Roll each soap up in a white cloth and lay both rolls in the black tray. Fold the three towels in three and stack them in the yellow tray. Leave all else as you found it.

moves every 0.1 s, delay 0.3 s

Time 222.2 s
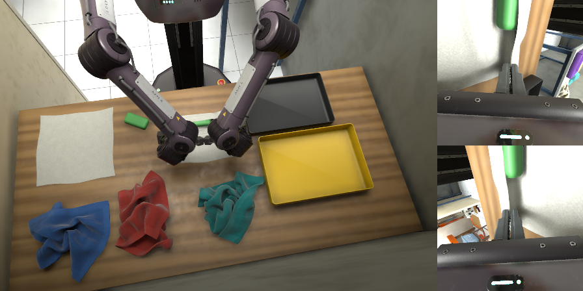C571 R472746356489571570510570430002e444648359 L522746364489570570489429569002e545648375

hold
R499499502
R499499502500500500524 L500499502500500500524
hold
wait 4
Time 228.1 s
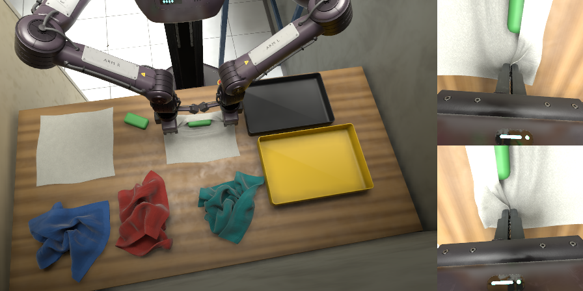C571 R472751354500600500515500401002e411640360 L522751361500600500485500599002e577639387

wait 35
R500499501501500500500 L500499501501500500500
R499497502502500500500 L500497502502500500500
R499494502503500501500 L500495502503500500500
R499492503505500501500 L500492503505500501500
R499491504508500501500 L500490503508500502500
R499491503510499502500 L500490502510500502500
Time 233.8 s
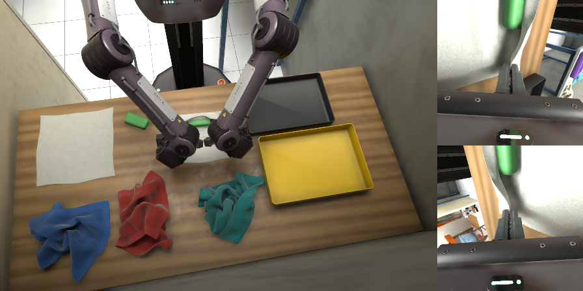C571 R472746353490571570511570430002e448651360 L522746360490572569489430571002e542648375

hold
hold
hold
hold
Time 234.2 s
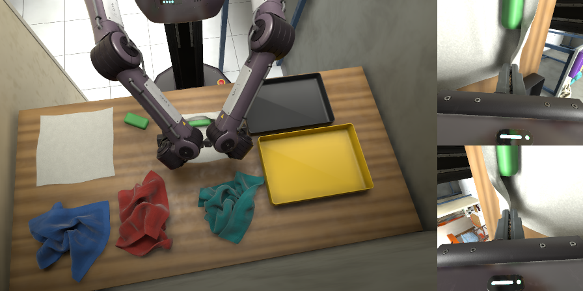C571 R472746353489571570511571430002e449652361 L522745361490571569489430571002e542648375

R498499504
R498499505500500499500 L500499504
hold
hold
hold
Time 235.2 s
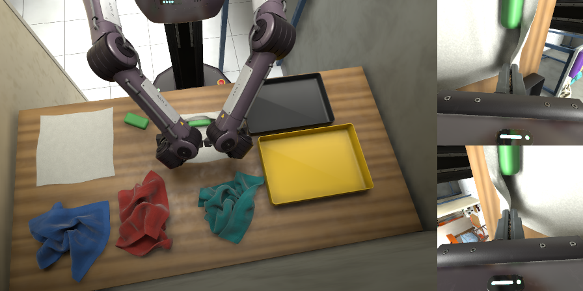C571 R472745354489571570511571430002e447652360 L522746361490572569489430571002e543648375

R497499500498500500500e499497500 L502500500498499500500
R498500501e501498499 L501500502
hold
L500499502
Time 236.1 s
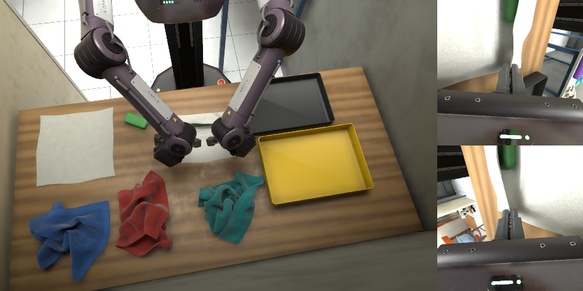C571 R470745352489574566511567427002e442647359 L524745360489574566489433574002e548645375

R500499501
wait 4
R499501502 L500500502
R500502502 L500501501
R501503501e507501500 L499504501
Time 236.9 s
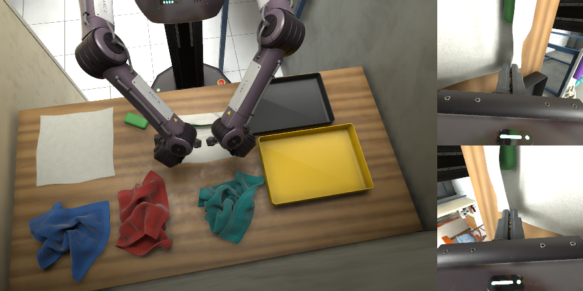C571 R471745352489574566511567427002e443647359 L524745360489574566489433574002e548645375

R501505501e507501501 L498505500500501500500
R501506501e507505500 L498506500
R501506500499500499500e506508501 L498505500
R500504500e505505501 L499504501
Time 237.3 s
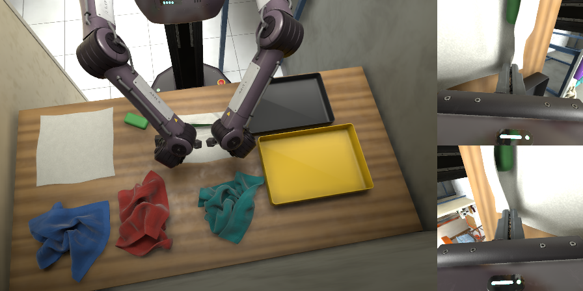C571 R471747352489574566511567427002e443648359 L524747360490574566489433573002e547646375

R500502501e505503501 L499502501
R500502503 L499502502
hold
L500499502
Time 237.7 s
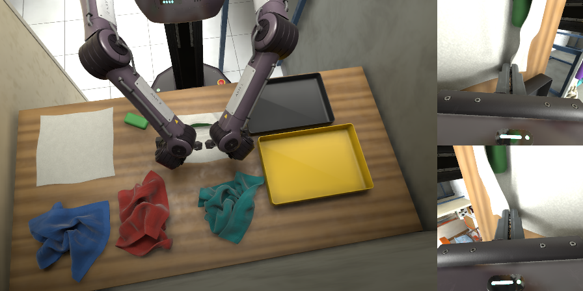C571 R472749351490575566511566426002e444649359 L523749359490574566489433573002e544649375

hold
R499499502500500500518 L500499502500500500518
hold
hold
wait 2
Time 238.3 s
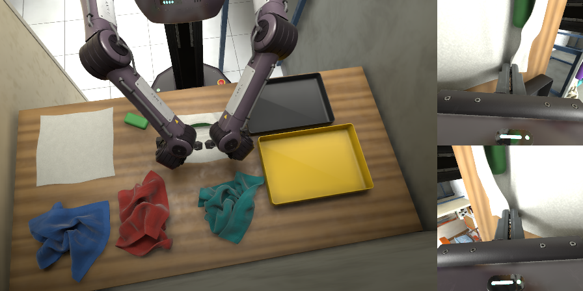C571 R472749351490575566511566426002e444649359 L523749359490574566489433574002e544649375

hold
hold
hold
R500500500499500500500 L500500499499500499500
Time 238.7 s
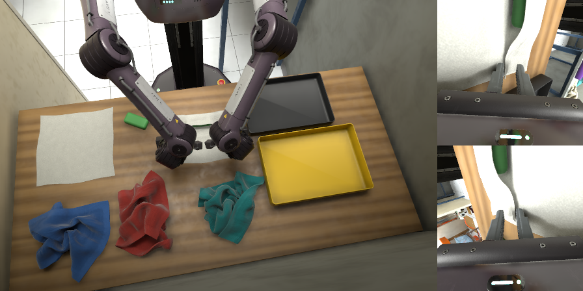C571 R472749351490575566511567426019e444649360 L523749359490574566489433573019e544649375

R500499497498500500500 L501499497498500499500
R501497493496500499500 L502497493496500499500
R502494489494500499500 L502495490493500499500
R503494487492500499500 L501494487491500498500
R503495486489500498500 L502495485489499498500
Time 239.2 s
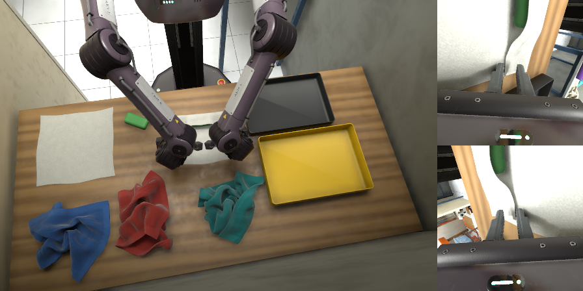C571 R472748349490577563512564424020e444648359 L524748357491576564489435575020e544648375

R502497485487500498500 L502497485487500498500
R502499485486500498500 L502498485486500498500
R503500485486500497500 L502499484486500498500
R503500485486500497500 L503500484486500497500
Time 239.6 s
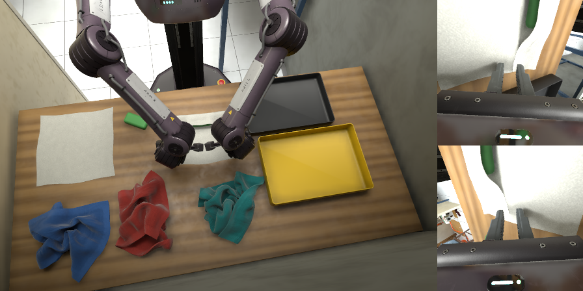C571 R473747343492584553513553416020e440645359 L524747350492585553487447584020e549645376

R503500484485501498500 L502500484485500497500
R503500484485500497500 L501500484485500498500e517502505
R503500485485500497500 L502501484485500498500
R503500485485500498500 L503501484485500497500
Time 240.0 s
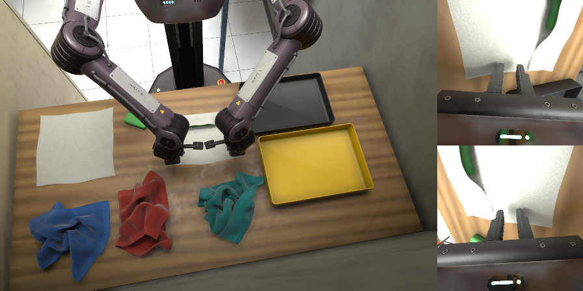C571 R474747336495594533514534407020e431642358 L525747343496594533486466593020e557641378

R503500486487500498500 L502499485486500498500
R502500488489500498500 L501499488489500498500
R501500492492500498500 L501500492492500499500
R500500496495500499500 L500500495495500499500
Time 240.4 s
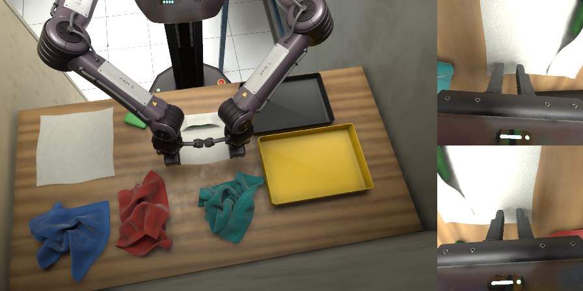C571 R476747327498600509515509402020e424639359 L526747334499600508485491599020e566640381

hold
R500499500499500500500 L500499501499500500500
hold
hold
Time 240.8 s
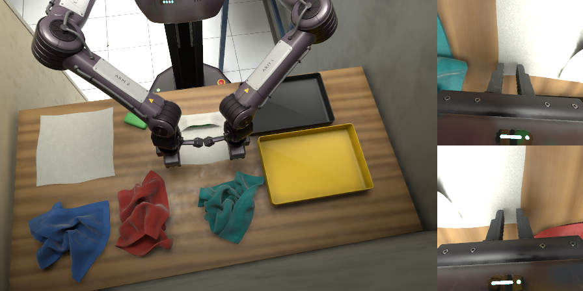C571 R476748325500600501515501401020e422638359 L526747331501600500485500599020e567640381

hold
hold
L499500500
R499500500
hold
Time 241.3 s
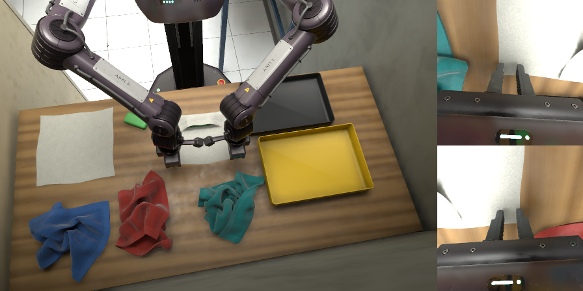C571 R476747324500600500515500401020e422638359 L526747331500600500485500599020e568640382

L500499501
R500499502
hold
R500500501 L500500500
R500501500 L500501499
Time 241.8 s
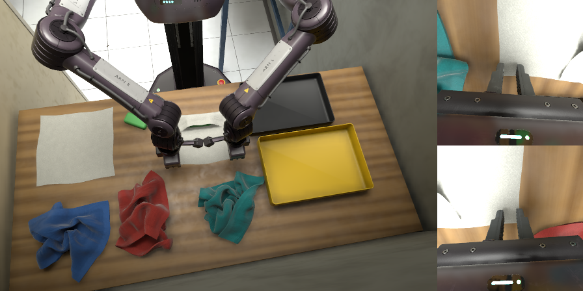C571 R476748324500600500515500401020e422638359 L526747331500600500485500599020e567640381

R500503499 L500503498
R500505499 L501505497
R500506500 L500506497
R500506500 L500507498
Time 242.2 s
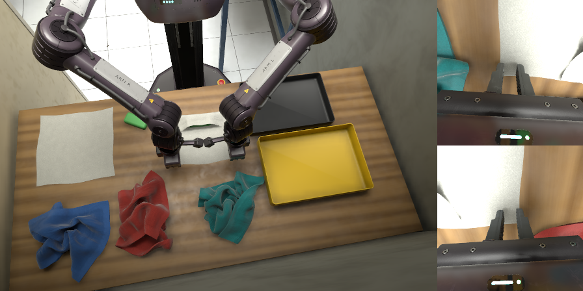C571 R476748324500600500515500401020e422638359 L526748331500600500485500599020e567640381

R500505500 L500505499
R499503501 L500503501
R499501501499500499500
L500500501
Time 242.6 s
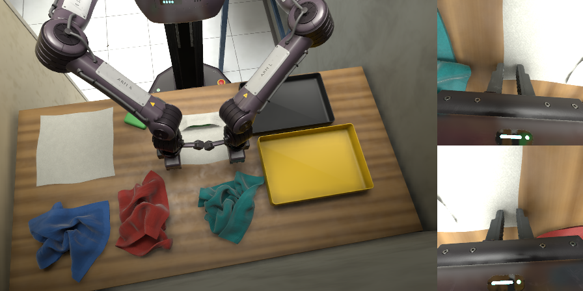C571 R476751323500600500515500401020e424641358 L526751329500600500485500599020e565643380

L500500501
hold
hold
hold
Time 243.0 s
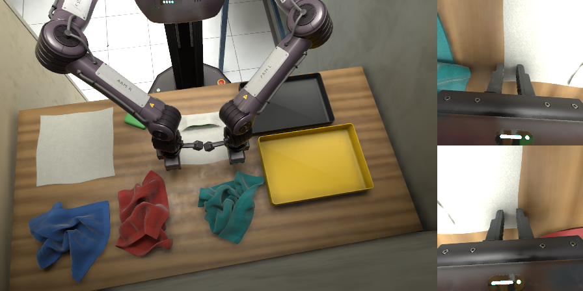C571 R476752323501600500515500401020e423641358 L526752329500600500485500599020e565643380

hold
R500501501 L500500501
L500501501
R500501501
R500502501 L500501501
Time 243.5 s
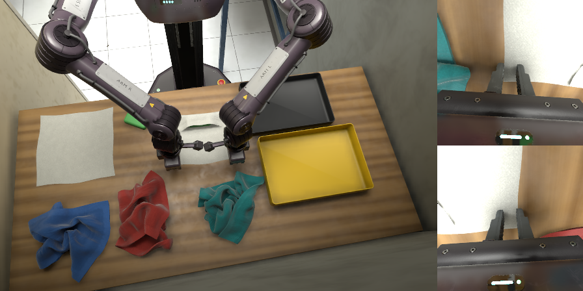C571 R476752323501600500515500401020e423641358 L526752329500600500485500599020e565643380

hold
hold
R499502501500500500497 L500501501500500501497
L500502501
L500502501500500500500
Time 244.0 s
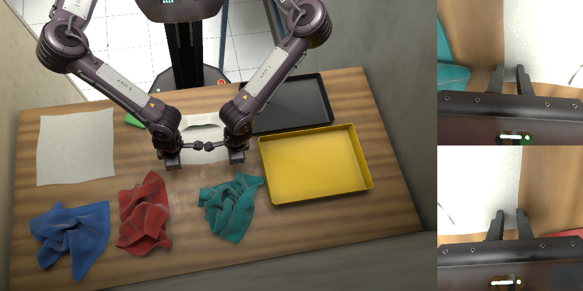C571 R476752323501600499515499401020e423641358 L526752329500600500485500599020e565643380

hold
L500502502500500500497
hold
R500502501500500500497 L500501502500500500497
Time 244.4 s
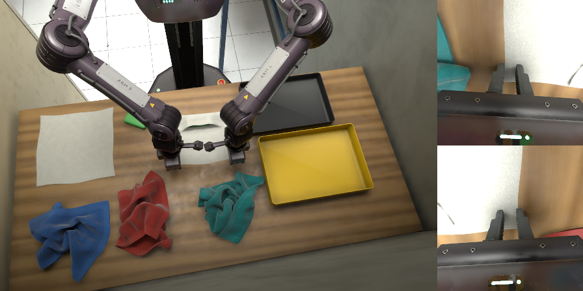C571 R476752323501600499515499401020e423641358 L526752329500600500485500599017e565643380

hold
R500501501500500500497 L500502501501500500497
hold
R499502501500500500497 L500502502500500500497
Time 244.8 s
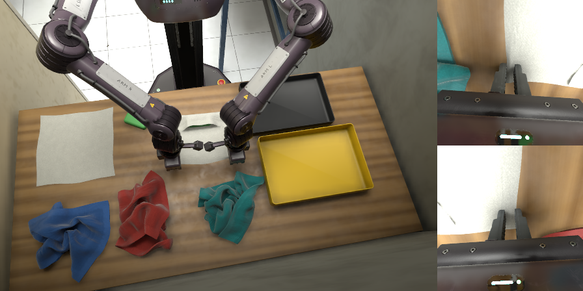C571 R476752323501600500515499401015e423641358 L526752329500600499485500599012e566643380

hold
R499502502500500500497 L500501501
hold
R499502502501500500497
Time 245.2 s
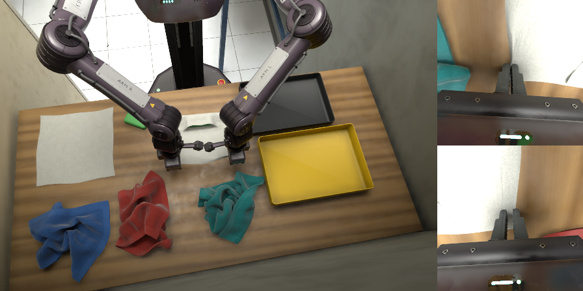C571 R476752323501600499515499401009e423641358 L526752329500600500485500599002e565643380

L500502501
hold
hold
L500501502
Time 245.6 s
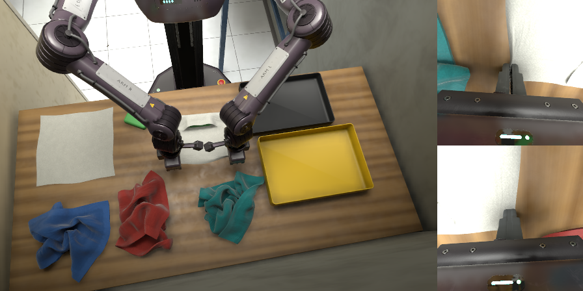C571 R476752323501600500515500401000e423642358 L526752329500600500485500599002e565643380

R499502503 L500502503
R499502504 L500502503
R499502505 L500502504
R499502505 L499502505
R499502505 L499502505
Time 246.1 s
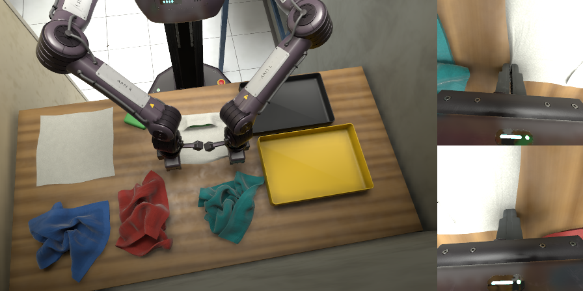C571 R476752323501600500515500401000e423641358 L526752329500600500485500599002e566643380

L499502505
R498502504 L500502505
R498502504 L500502504
hold
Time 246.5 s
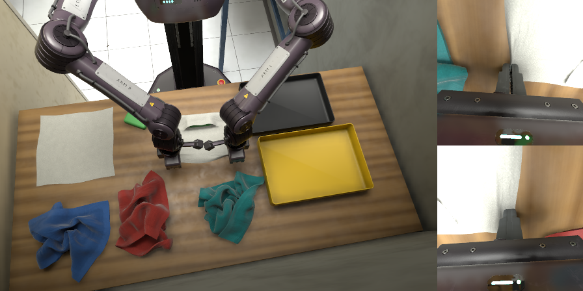C571 R476752324501600500515500401000e422641358 L526752330500600500485500599002e566643380

R499502503
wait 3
R499500502500500500500
R499500503e500507499
R499499503e498508499
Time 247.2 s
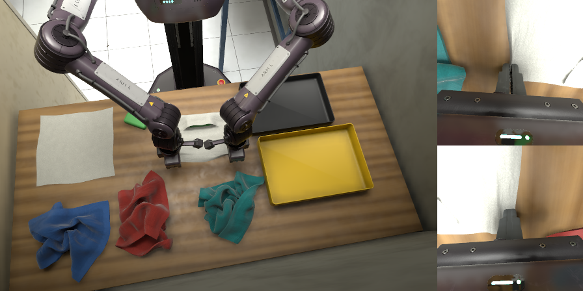C571 R476752325501600500515500401000e422641358 L526752330500600500485500599002e567643381

R499497504e497504500
R499495505e499502500
R499494504e499500500
R499496503
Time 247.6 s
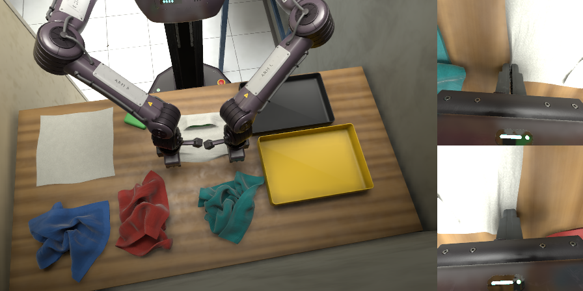C571 R476752326501600500515500401000e420643358 L526752330500600500485500599002e567643381

R500498503
R500499502
hold
hold
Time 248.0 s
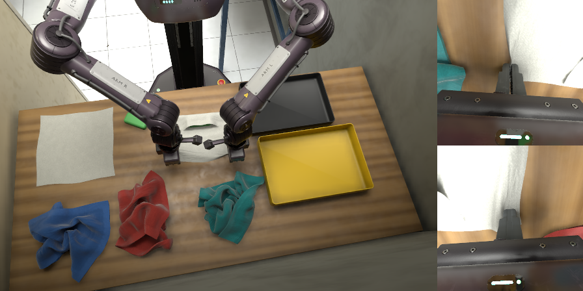C571 R476750327501600500515500401000e419642358 L526752331500600500485500599002e567643381

hold
hold
R501499501
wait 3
R500500500500500500530
hold
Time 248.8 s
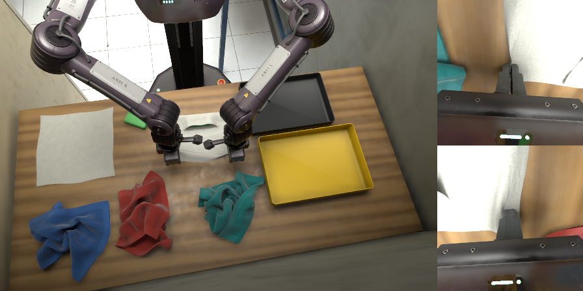C571 R476750327501600500515500401000e419642358 L526752331500600500485500599002e567643381

hold
hold
hold
hold
hold
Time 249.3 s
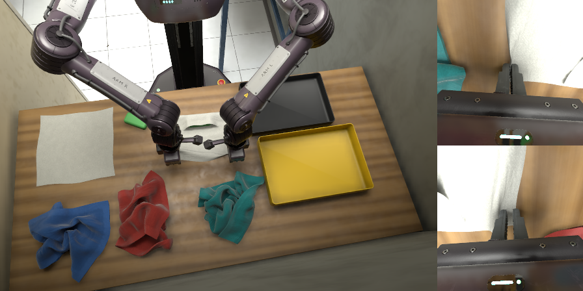C571 R476750327501600500515500401016e419642358 L526752331500600500485500599002e567643381

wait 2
R499501501500500501500
R500502500
R500503500
R500503500
hold
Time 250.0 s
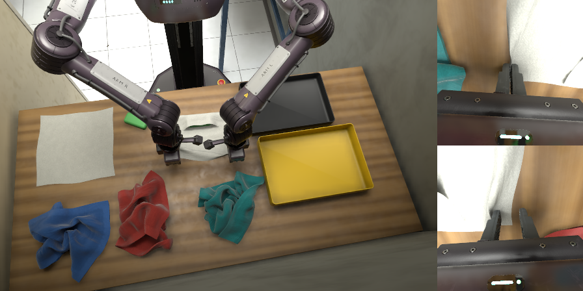C571 R476751327500600500515500401030e420642358 L526752331500600500485500599002e567643381

R500500501
hold
hold
R499500501
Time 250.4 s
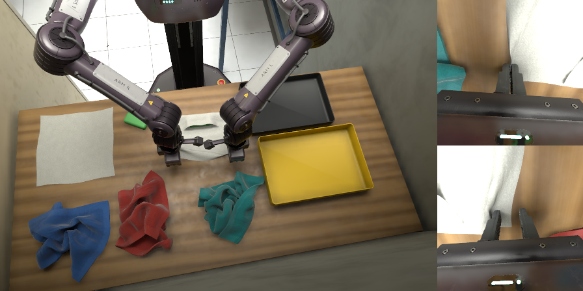C571 R476752327500600500515500401030e420643358 L526752331500600500485500599002e567643381

hold
R500500500
R501500497
R501500496
R501500496
R501500495
R501501495
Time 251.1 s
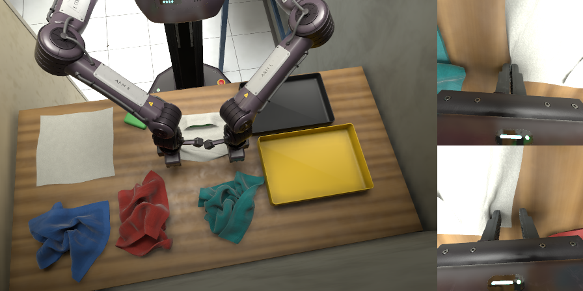C571 R476752325500600500515500401030e421644358 L526752331500600500485500599002e567643381

R500501495
R500501495
R500501495
R501501495
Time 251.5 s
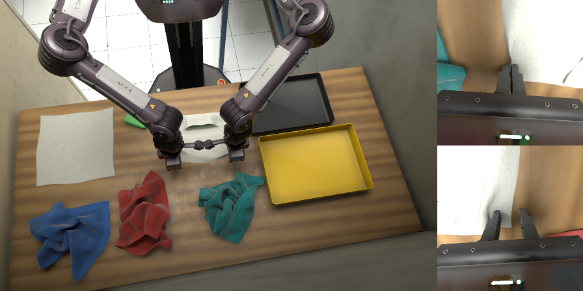C571 R477752323500600500515500401030e422644358 L526752331500600500485500599002e567643381

R501501496
hold
hold
hold
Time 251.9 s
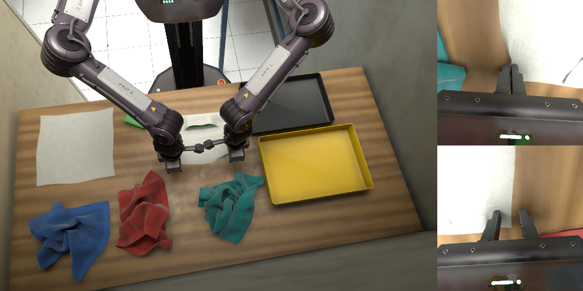C571 R477752321500600500515500401030e424645358 L526752331500600500485500599002e567643381

R500499501
R500498501
R499497502
R499495503
R499495505
R498496508
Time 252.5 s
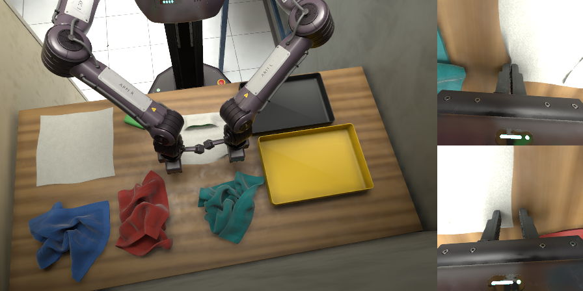C571 R477752321500600500515500401030e424644358 L526752331500600500485500599002e567643381

R498498509
R498499508
R498499506
R499499504
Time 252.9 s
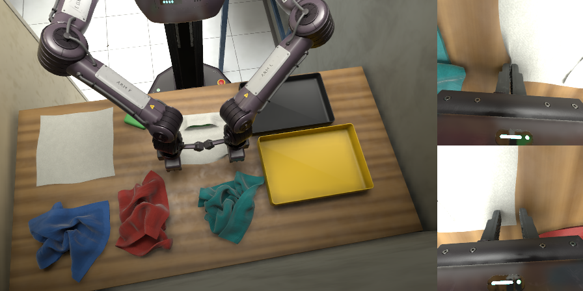C571 R476750323500600500515500401030e421643358 L526752331500600500485500599002e567643381

hold
R500500502
hold
hold
